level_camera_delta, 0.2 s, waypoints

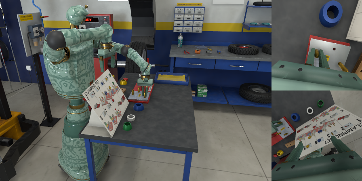R -172 384 1176, 0 100 0, -48 0 -88, 95. L 64 671 1394, -3 98 -17, -98 0 22, 15. Base. Camera 723, 0 41 91, 100 1 0

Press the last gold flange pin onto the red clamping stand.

R500500500 L500498501500500500485
